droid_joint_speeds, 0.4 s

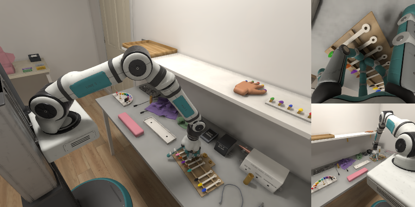R joints 36 58 84 0 38 69, 544 -356 20, 0 0 -100, -27 -96 0, 6, tips 0 -11 133, 111 -36 131, 7 9 134, -7 9 134, -113 -37 129. Torso joints 749. Base. Camera 17 -599 745, 58 59 -57, 73 -68 4

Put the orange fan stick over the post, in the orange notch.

[0.00, -0.03, 0.01, 0.00, 0.02, 0.00, 1.00, 0.000, -0.005, -0.002, -0.011, 0.002, 0.008, 0.004, 0.005, -0.003, -0.002, 0.005, -0.001, 0.014, 0.005, 0.014, 0.000, 0.000, 0.000, 0.000]
